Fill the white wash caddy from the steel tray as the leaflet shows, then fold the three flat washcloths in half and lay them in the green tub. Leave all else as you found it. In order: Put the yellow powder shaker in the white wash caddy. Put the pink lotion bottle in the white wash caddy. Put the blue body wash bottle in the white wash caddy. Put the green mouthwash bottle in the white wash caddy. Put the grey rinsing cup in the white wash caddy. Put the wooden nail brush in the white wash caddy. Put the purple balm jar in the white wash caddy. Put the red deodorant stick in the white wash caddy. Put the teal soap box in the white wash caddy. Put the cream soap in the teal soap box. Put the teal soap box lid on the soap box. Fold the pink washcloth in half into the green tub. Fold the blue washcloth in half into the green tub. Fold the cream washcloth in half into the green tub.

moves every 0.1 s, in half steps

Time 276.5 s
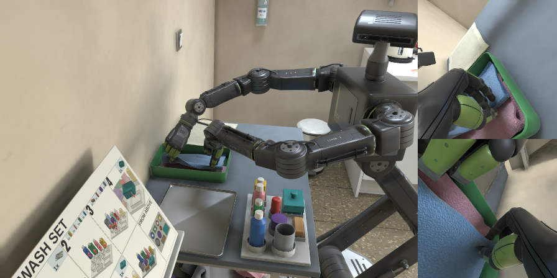C528 R466694567457590508482501402000t516538623i516555624m506545563r490543556l478542551e553631623 L505693558481598504483501401001t516464625i524440626m506455625r490460566l479461560e560639481

R501504484 L501506484t498494500i500506500
L501502490t499494500i500506500
R503498497 Lt499493500i500506500
Lt499493499i500506499
L503498500i500507499
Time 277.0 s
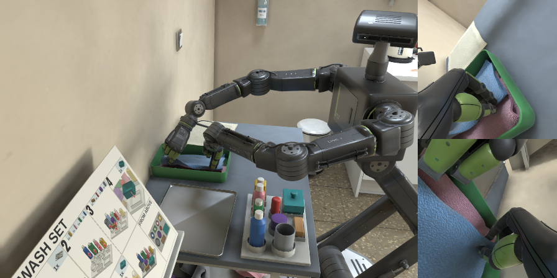C528 R465694566456590508482501402000t516538623i516555624m506545563r490543556l478542551e552632621 L504694556481598504483501401000t516458626i524448626m506452626r490460566l479461560e560640480

Lt499491497i499503499m500503498
Lt500485496i498505498m499507497r500500498l500500498
Lt500479493i497508497m499509495r500500497
Lt501478491i497509496m499510494r500500497l501500497
Lr500500497l501499497
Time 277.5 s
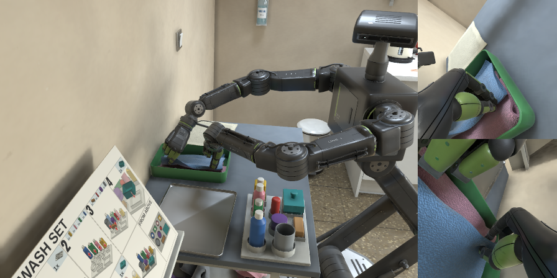C528 R466694565457590508482501402000t516538623i516555624m506545563r490543556l478542551e552632621 L504694556481598504483501401000t517455625i524447626m508453625r490460563l479461557e560640480

Li497510496r500500497
Lt500480492m497508495r500500497l500500498
Lr500500497l500500498
Ll500500498
Lt501483493r500499498l500499498
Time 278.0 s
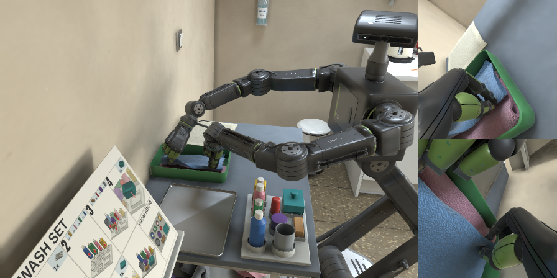C528 R466694565457590508482501402000t516538623i516555624m506545563r490543556l478542551e552632621 L504694556481598504483501401000t515451624i524447626m504457623r490460559l479460553e560640480

Lm502504498r500499498l500499498
Ll500499498
Lr500499499
Ll500499499
Lt499483493r499499499
Lr499499499
Lr500498499
hold
Lr500499500
hold
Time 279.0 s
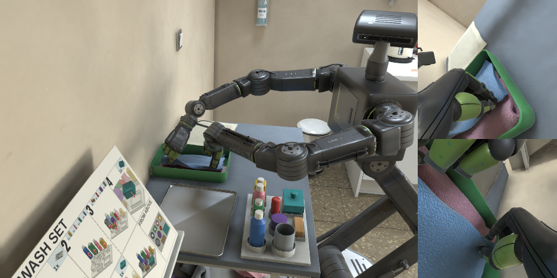C528 R466694566456590508482501402000t516538623i516555624m506545563r490543556l478542551e552632621 L504694556481598504483501401000t518451624i525445627m507456624r490457556l478458551e560640480

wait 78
L503494500
Rt501510497i502491497m500500502r500500501l501499501 L503492500
Rt500499500i500502500m500499505r500497503l500500503 L501488499
Rt500489501i499512501m500499510r500497506l501498507 L501484499
Rt499487501i498514501m500499506r500499505l500499504 L501482499
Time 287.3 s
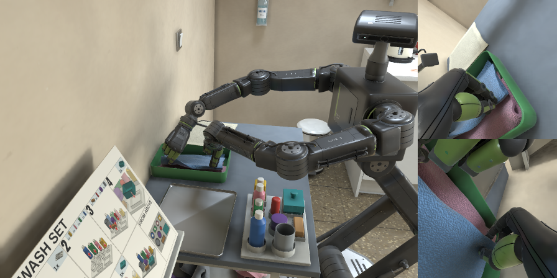C528 R465694566457590508482501402001t515535624i516559624m506543568r490540559l478541554e552632621 L504692556481598504483501401000t518451624i525445627m507456624r490457556l478458551e560639479

Rt499488501i498512501r500500504l500499502 L503484500
Rt500495500i499505500m500500502r500500502l500500502 L503484500
Ri500501500r500500502 L503484500
Rm500500502r500500502 Lt497505500i499504499m500493502r500501503l501501503
Rm500500502r500500502l500499501 Lt497506500i499503499m499493502r500502506l501502505
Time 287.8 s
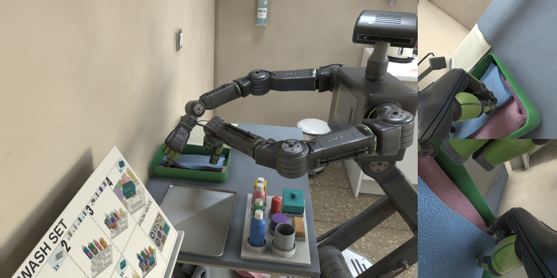C528 R466694565456590508482501402017t515525624i515570625m506543573r490540564l478540558e552632621 L504689556481598504483501401000t518452624i525445627m506456624r490457557l478458552e560637479

Rr500500502 L503498497t497506500i499503499r500502507l501502506
Lt498503499i499503499r500502505
Rl501500501 Lt498500499i499503499m500496502
Li499504499r499500500
Rt500493500i500506500 Li499503499m499495502r500499499l500500499
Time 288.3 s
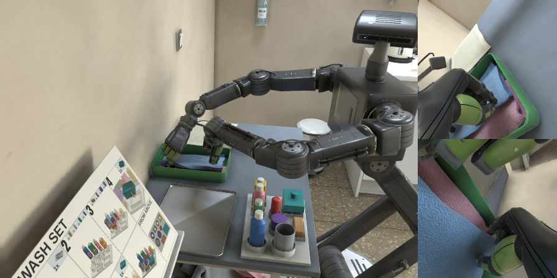C528 R465694565457590508482501402017t515524624i515570625m506543574r490540566l479539560e552632621 L504689556481598504483501401000t517454623i525447626m505455623r490460564l479460557e560637479

R504492498t500489500i500510500 L503496500t499508501i500496500m500488503l501500500
R504484498i500509500 L501492499t499523502i502481502m500479504r500500502l500500501
R504478498 L501488499t499530501i500476500m499470504l500500502
R504472498 L501486499t499526500i500480499m500480500
R504468498 L503482500t499514499i498488498m501484499r500500501
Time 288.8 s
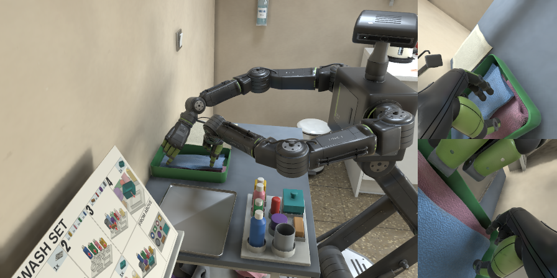C528 R466690565456590508482501402033t515514624i515580625m506543574r490540566l479539560e552630622 L504687556481598504483501401045t515484624i525423626m505425626r490459565l478460559e560637479

R504464501 L504480501t500506500m501492499l500500501
R506464508 L506478505i499498499
R506466514 L506476511m500499500
R506470514 L506474514t500499501m501501500
R506474514 L505478513t500499500
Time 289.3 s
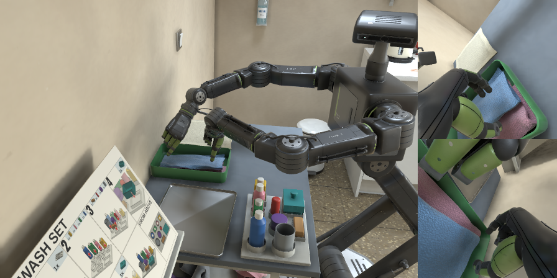C528 R466682568456590508482501402033t515514624i515580625m506543574r490540566l479539560e553625626 L505681558481598504483501401053t515488625i524419625m506420626r490459566l478461560e559634479

R506480511 L503484508
R505484507 L503488506
hold
L503494500
hold
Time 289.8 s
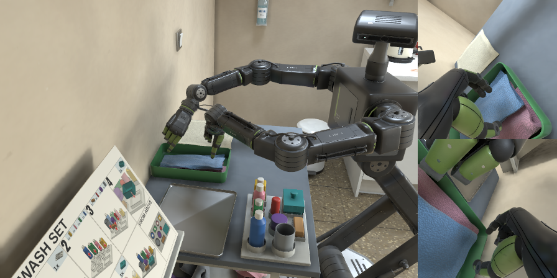C528 R467679569456590508482501402033t515514624i515580625m506543574r490540566l479539560e553624628 L505679559481598504483501401052t515487624i524419625m506420626r490459566l478461560e559633480

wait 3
Lt500501500i500499500m500500499
Lt500506501i498493501m499510495
Lt500515501i495484501m498527480
Lt500521499i495480499m499533462
Lt500518498i494484497m501523458
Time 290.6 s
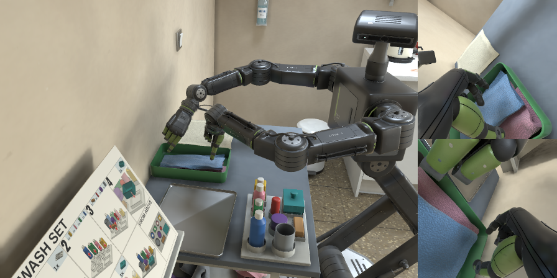C528 R467680569456590508482501402033t515514624i515580625m506543574r490540566l479539560e553624628 L505679559481598504483501401061t515501625i520403626m505448604r490459566l478461560e559633480

Lt500511498
Li497496499m501501489
Lm500500496
Lm500500498
hold
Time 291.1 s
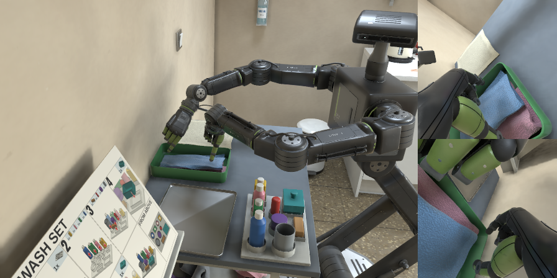C528 R467680569456590508482501402033t515514624i515580625m506543574r490540566l479539560e553624628 L505679559481598504483501401072t515512623i515394624m506456575r490459566l478461560e559633480

B499497500
B497488500
B494474500
B492461500
B489452500
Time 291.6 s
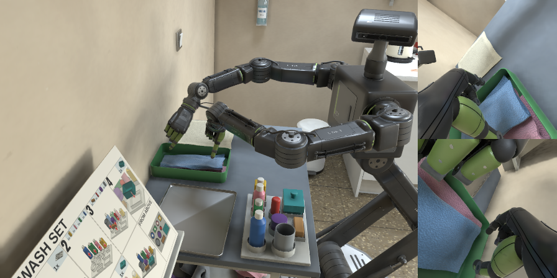C528 R468679578456590509483501402033t515514624i515580625m506543574r490540566l479539560e555624638 L507679568481598505484502401072t515512623i515394624m506456575r490459566l478461560e560633490

B488446500
B487444501
B488445501
B489450501
B491460500
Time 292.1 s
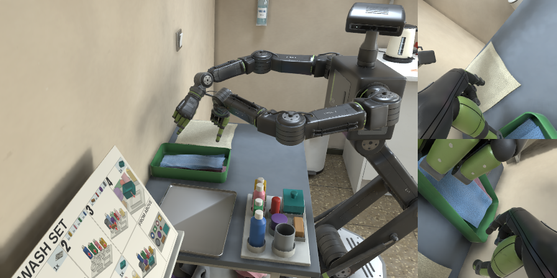C528 R473679608456590508483500402033t515514624i515580625m506543574r490540566l479539560e560624666 L512679599481598504484501401072t515512623i515394624m506456575r490459566l478461560e565633519

B493470500
B496483500
hold
hold
hold
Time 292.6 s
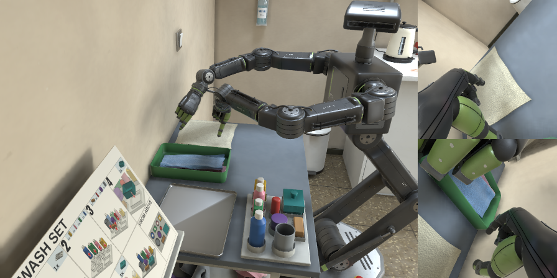C528 R475680616456590508483501402033t515514624i515580625m506543574r490540566l479539560e561624674 L513679606481598504484501401072t515512623i515394624m506456575r490459566l478461560e567633527

hold
hold
hold
L503498500
hold
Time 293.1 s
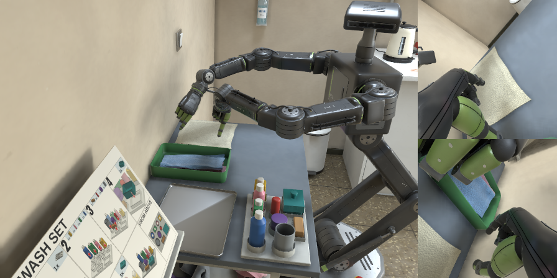C528 R475680617456590508483501402033t515514624i515580625m506543574r490540566l479539560e561624675 L513679607481598504484501401072t515512623i515394624m506456575r490459566l478461560e567633528

hold
R504498504t500490500i500511500 L503498503t500499500i500501500
R505500510t500478500i500522500 L505500510
R506502517t500477499i500522499 L508502518
R508504521 L507504522
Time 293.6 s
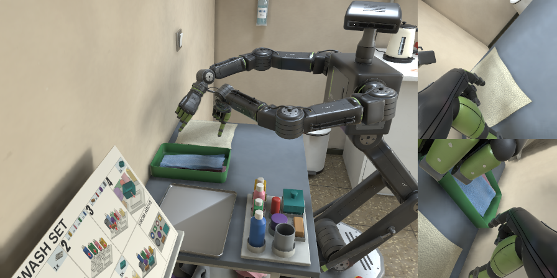C528 R475680618456590508483501402063t515494625i515601625m506543574r490540566l479539560e562624677 L514680609481598504484501401070t515511623i515395624m506456575r490459566l478461560e567633529

R507506528 L507506528
R508506532 L510508534
R508506535 L510508536
R510508536 L511508538
R510510536 L510508536
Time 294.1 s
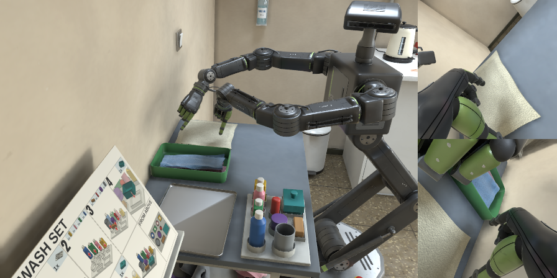C528 R477682627456590508483501401070t515489623i515603625m506543574r490540566l479539560e564626684 L515682618481598504484501401070t515511623i515395624m506456575r490459566l478461560e566634536

R510508536 L510508536
R510508536 L510508536499500501500
R510508536e511504521 L510510536
R508510535e511504518 L510510536
R507512534 L508510535
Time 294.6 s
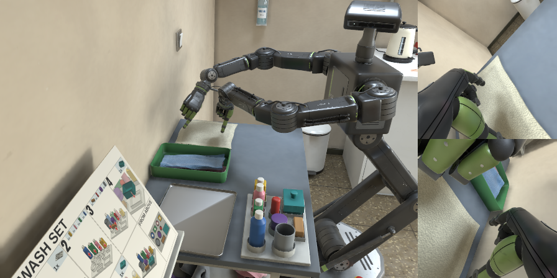C528 R479685638456590508483500402070t515489623i515603625m506543574r490540566l479539560e568627690 L517686628481598503484500401070t515511623i515395624m506456575r490459566l478461560e566635545

R508518529 L508516532
R507518528 L508520529
R508522524 L509524525
R508526521 L508524521e502508527
R505522515 L505522515
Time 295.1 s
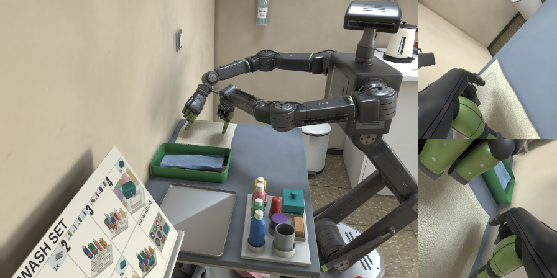C528 R480692645456590508483500401070t515489623i515603625m506543574r490540566l479539560e570631694 L519692636481598503484500401070t515511623i515395624m506456575r490459566l478461560e566638552

R505518510 L506516511
R505512507 L505514507
R503508506 L504510504
R503504503
L503498500
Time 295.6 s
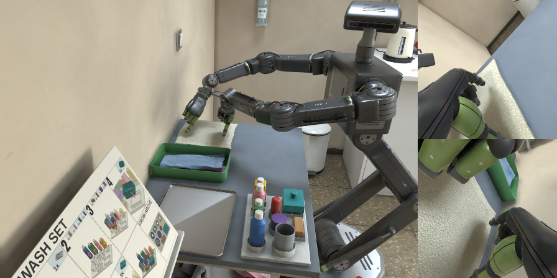C528 R480696647456590508483500402070t515489623i515603625m506543574r490540566l479539560e571634695 L519696639481598503484500401070t515511623i515395624m506456575r490459566l478461560e567640555

hold
hold
hold
hold
R503496497
R501496496
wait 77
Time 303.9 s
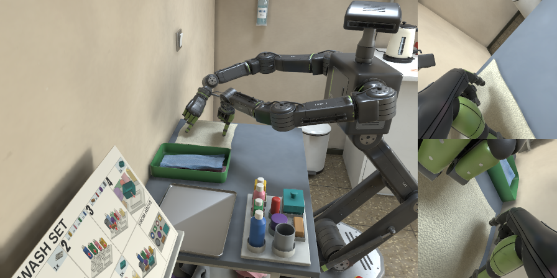C528 R480696647456590508483500401070t515489623i515603625m506543574r490540566l479539560e571634694 L519696639481598503484500401070t515511623i515395624m506456575r490459566l478461560e567640555

R504500498 L504502498
R504502498 L504504498
R503506500499498499500 L504508498499500499500
R501508499 L503510500497500500500
R501512499500500500500 L504514498
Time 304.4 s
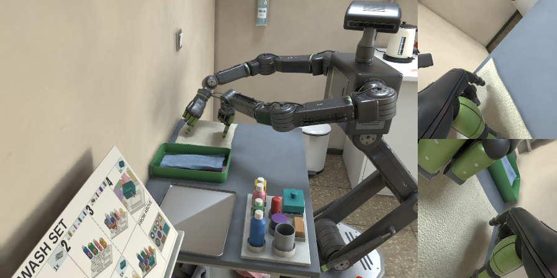C528 R480698647457590507484500401070t515489623i515603625m506543574r490540566l479539560e570635694 L520698639481598502484499401070t515511623i515395624m506456575r490459566l478461560e567641556

R501514499 L503516497
R501514499 L503516497
R503512497 L503512500
R504508498 L501508499
R503504500 L501504499
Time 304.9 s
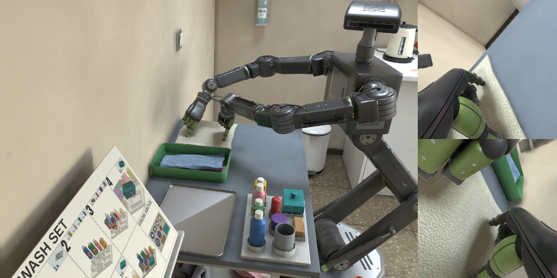C528 R480701647457590507483500401070t515489623i515603625m506543574r490540566l479539560e570638693 L520702639481598502483499401071t515511623i515395624m506456575r490459566l478461560e568643557

R503502500i500502499 L503502497
Ri500502499
Ri501503499 L501502499
Rt501500500
Ri501504499
hold
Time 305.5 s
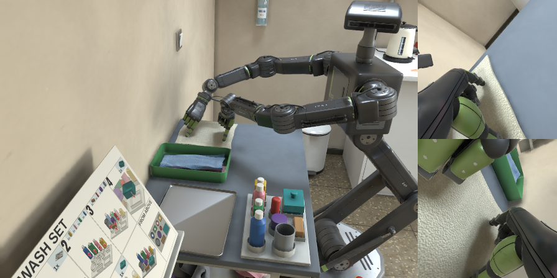C528 R480702647457590507483500401070t515489623i515604624m506543574r490540566l479539560e570638693 L520702639481598502483499401071t515512623i515395624m506456575r490459566l478461560e568643557

hold
Ri501502499 Li500502500
Rt502499500 Lt500499500i500503501
Li500504501
Ri501501500 Lt501497500i501506502
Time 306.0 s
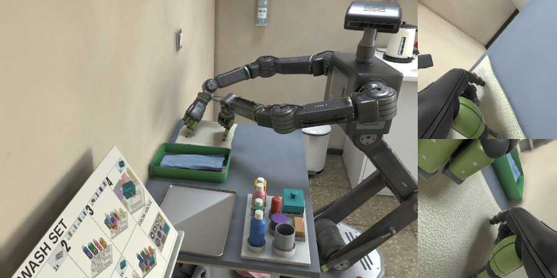C528 R480702647457590507483500401071t515489623i515606623m506543574r490540566l479539560e570638693 L520702639481598502483499401071t515512623i515396624m506456575r490459566l478461560e568643557

Lt501495501i501507502
Li501508502
Ri501500500 Lt501496501i501509502
Li500509502
Ri501499500 Li500509502
Li500510503
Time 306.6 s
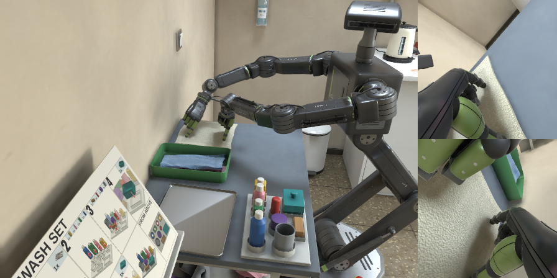C528 R480702647457590507483500401071t515489623i516606623m506543574r490540566l479539560e570638693 L520702639481598502483499401065t515509623i515401625m506456575r490459566l478461560e568643557

Ri500499501 Li501509502
hold
Ri500498501 Lt500499500i501507501
Ri500498500
hold
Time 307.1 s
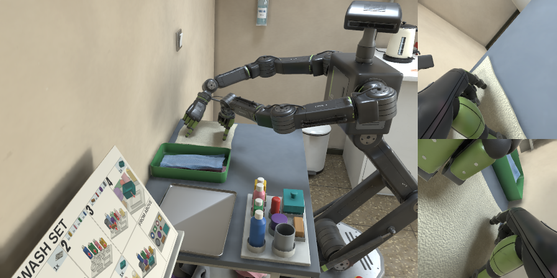C528 R480702647457590507483500401071t515489623i515605624m506543574r490540566l479539560e570638693 L520702639481598503483499401063t516508623i515403626m506456575r490459566l478461560e568643557

Ri500498500
Ri500497501
Ri501495502
Ri501493502
Ri501492502
Rt502500500i500492502
Ri500492502 Li502507501
Ri501492502
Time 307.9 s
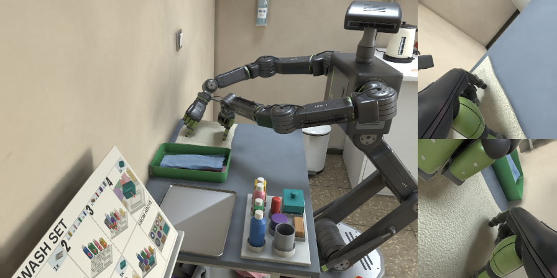C528 R480702647457590507483499401068t515488623i515599625m506543574r490540566l479539560e570638693 L520702639481598503484499401063t516508623i515403626m506456575r490459566l478461560e568643557

Ri501493502
Li501507502
Rt502501500i501494501
Li501506501
hold
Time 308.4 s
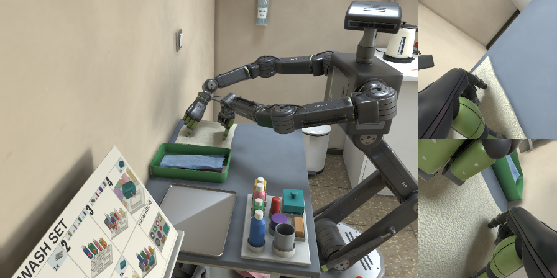C528 R480701647456590507483499401067t516488623i515596626m506543574r490540566l479539560e570638693 L520702639481598503484500401062t516508623i516404626m506456575r490459566l478461560e568643557

Rt501502500i501496501 Li501505501
hold
Rt501503500
Rt501503501
Rt501503501i502496501
R503502500
Li501505501
Ri501497501 Li501504501
Rt500503501
Rt500502500
hold
Rt500502500i502498500 Li501503501
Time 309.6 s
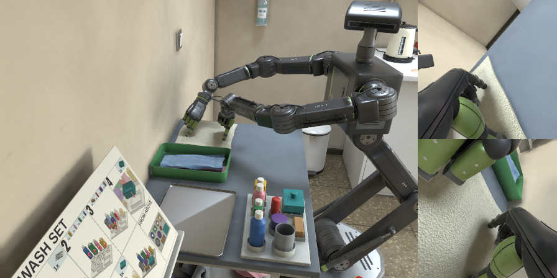C528 R480701647456590507483499401063t516492623i515596626m506543574r490540566l479539560e570638693 L520702639481598503484500401063t516507623i516403626m506456575r490459566l478461560e568643557

Ri502499500 Li501503500
Rt500501500i502500500 Li501502500
Ri501499500
Ri501499500 Li500502501
Li500503501
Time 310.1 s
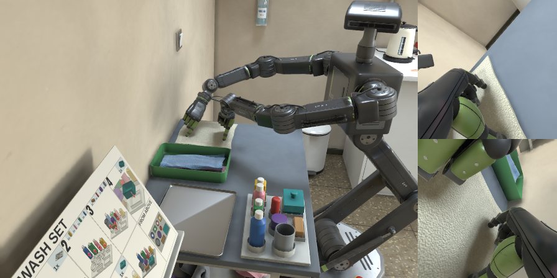C528 R480701647456590507483499401063t516492623i515597626m506543574r490540566l479539560e570638693 L520702639481598503484499401062t516507623i515403626m506456575r490459566l478461560e568643557

Rt499501501
Ri501498501
Rt499501500i501497501 Li501502500
Rt500501500
hold
Rt500501500
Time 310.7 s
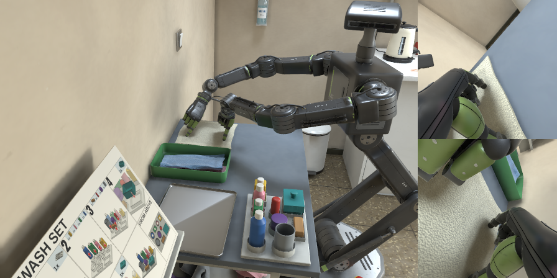C528 R480701647456590507483499401063t515492623i515596626m506543574r490540566l479539560e570638693 L520702639481598502484499401063t516507623i515403626m506456575r490459566l478461560e568643557

Li501503501
Li501504501
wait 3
Lt501500500i501504501
Li501505501
Rt501501500
hold
hold
Ri502497501 Lt502500500i501506502
hold
hold
Li500505501
Lt502500500i500503500
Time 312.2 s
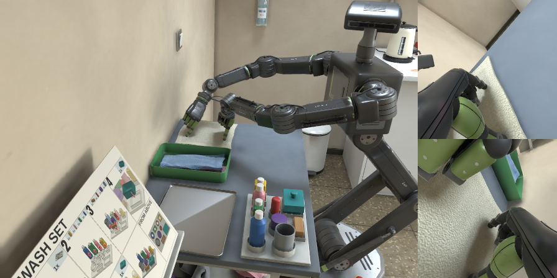C528 R480701647456590507483499401062t515492623i516596626m506543574r490540566l479539560e570638693 L520702639481598503483500401062t517507623i516404627m506456575r490459566l478461560e568643557

Li500502500
Rt501501500i501498500 Li500501500
Rt502501500 Li501501500
hold
Rt502500500
Ri501497501
Rt503500500
Ri501496501
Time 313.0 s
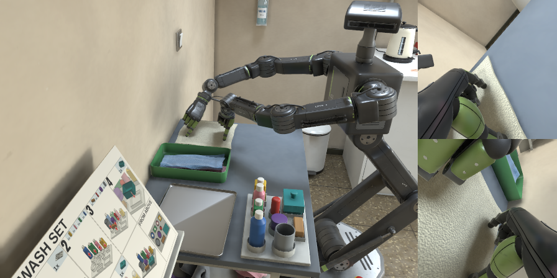C528 R480701647456590507483499401062t516492623i516596626m506543574r490540566l479539560e570638693 L520702639481598503483499401062t517507623i516403626m506456575r490459566l478461560e568643557

Li500503501
hold
hold
Ri501496501
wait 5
Li501502500
hold
Ri500497501 Li500501500
Li500502501
Li500503501
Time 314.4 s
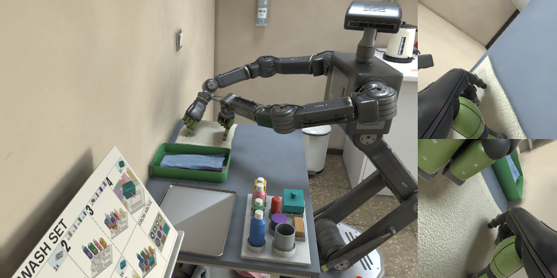C528 R480701647456590507483499401062t517492623i515596626m506543574r490540566l479539560e570638693 L520702639481598502483499401063t517507623i515403626m506456575r490459566l478461560e568643557

Ri501498500
Ri501499500
Rt499512503i500496500 Lt499489503i500506501
R503500500t499512502i500497500 Lt499490502i500504500
Rt499510501 L501502496t498491501
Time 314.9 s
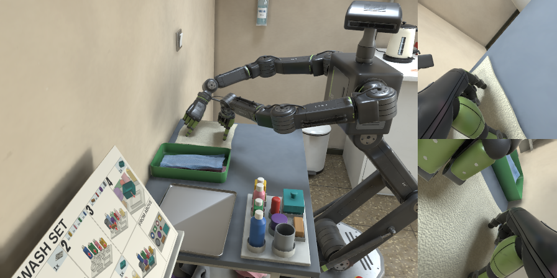C528 R480701647457590507483500401058t515497624i515596626m506543574r490540566l479539560e570638693 L520702639481598502483499401060t516505624i515403626m506456575r490459566l478461560e568643557

Rt500506500 Lt499499500
Rt500505500i500497500 Li500505500
Rt500507501 L503502497
Ri500496500 Li500505500
Rt501506500i501495500 Li501506500
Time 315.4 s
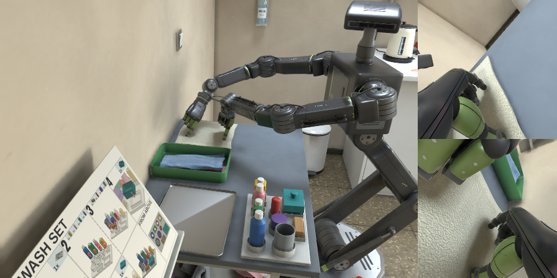C528 R480701647457590507483500401051t514503624i514595625m506543574r490540566l479539560e570638693 L520702639481598502483499401058t515504624i514406625m506456575r490459566l478461560e568643557

Li501506500
Ri500495500 Li501507500
Rt501505500i500494500 Li500507501
Rt501506500i500494500 Li500508501
Ri501493500
Rt501506500i501493500 Li500505500
Ri501493501 Li501505500
Rt501505501i500493501
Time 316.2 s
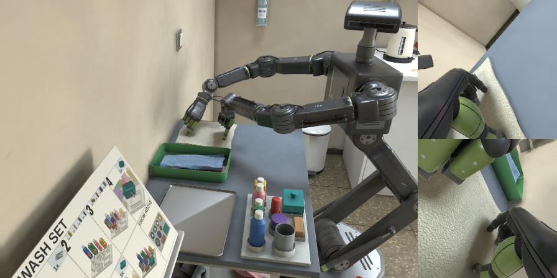C528 R480701647457590507483500401041t514509624i515586625m506543574r490540566l479539560e570638693 L520702639481598502483499401055t515504624i514413625m506456575r490459566l478461560e568643557

Rt501500500 Li501506500
Ri500495500
Rt501499500i501496500
Li500506500
Ri501495500
Li500506500
Li501506500
hold
Lt500499500i501501500
Ri501500500 Lt500493501i501507500m500500499l501500499
Rt501507500i501494499m500500499r500500499l500500499 Lt500486501i501514499m500500497r500500497l501500497
